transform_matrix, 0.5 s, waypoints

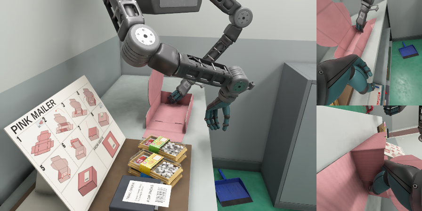R 66 -177 822, 62 32 -72, -47 88 -1, 0, tips 4 42 122, 21 53 125, 6 54 125, -12 55 121. L -334 23 884, -24 6 -97, -93 27 24, 21, tips 15 -28 124, 21 -65 125, 4 -65 125, -13 -65 121. Base. Camera -717 851 1358, 60 -69 -40, -75 -66 1
right matrix: -0.629 -0.470 0.619 0.066 -0.342 0.883 0.323 -0.177 -0.698 -0.009 -0.716 0.822; gripper: 0.000; thumb: 0.004 0.042 0.122; index: 0.021 0.053 0.125; middle: 0.006 0.054 0.125; ring: -0.012 0.055 0.121
left matrix: -0.275 -0.932 -0.238 -0.334 -0.961 0.269 0.057 0.023 0.011 0.244 -0.970 0.884; gripper: 0.021; thumb: 0.015 -0.028 0.124; index: 0.021 -0.065 0.125; middle: 0.004 -0.065 0.125; ring: -0.013 -0.065 0.121
base: 0.000 0.000 0.000

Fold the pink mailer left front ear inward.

right matrix: -0.624 -0.471 0.623 0.066 -0.352 0.882 0.314 -0.177 -0.697 -0.023 -0.716 0.810; thumb: 0.019 0.079 0.102; index: 0.019 0.030 0.114; middle: 0.005 0.043 0.119; ring: -0.012 0.050 0.119
left matrix: -0.274 -0.932 -0.238 -0.334 -0.962 0.268 0.058 0.024 0.010 0.245 -0.969 0.884; gripper: 0.032; thumb: 0.056 -0.103 0.075; index: 0.026 -0.137 0.103; middle: 0.004 -0.153 0.102; ring: -0.018 -0.144 0.099
